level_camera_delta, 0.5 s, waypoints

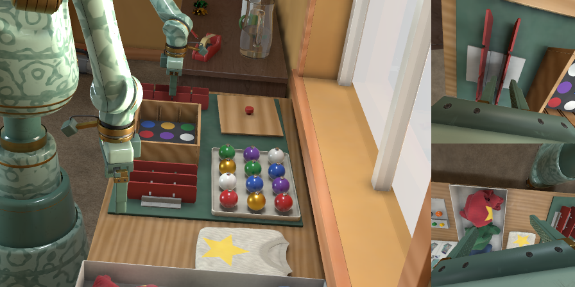R -128 747 1060, 0 100 0, -29 0 96, 110. L -50 929 1886, -1 100 0, 1 0 -100, 28. Base. Camera 1768, 5 51 86, 100 -9 0

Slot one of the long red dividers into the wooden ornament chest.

R500499500500500500500 L500536500500500499500 B500501500
